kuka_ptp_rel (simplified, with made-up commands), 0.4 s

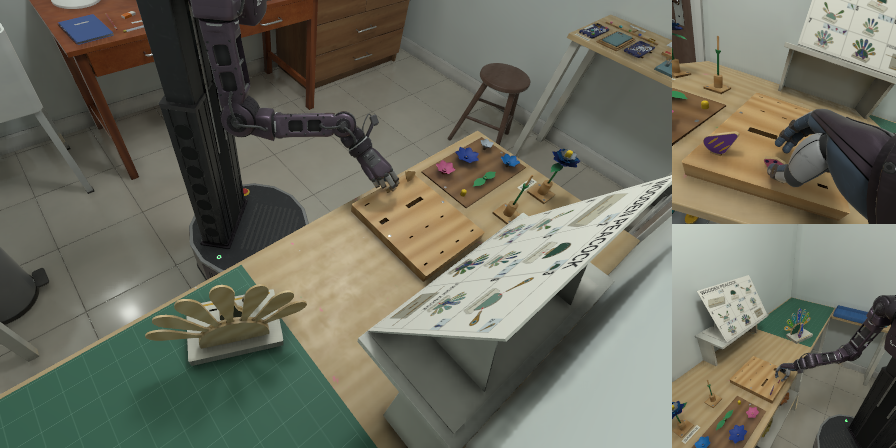R joints 2 12 -5 96 -20 -54 75, 516 -249 41, 44 14 -89, 59 -79 17, 23, tips 13 22 104, 20 57 105, 5 57 105, -8 34 56, -18 33 50. Torso joints 791. Base. Camera 415 -1030 791, -2 63 -78, 99 13 8

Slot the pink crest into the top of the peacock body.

PTP_REL {A1 0.85, A2 1.44, A3 -2.88, A4 -4.06, A5 -1.65, A6 2.15, A7 4.88}
GRIP(23.5)
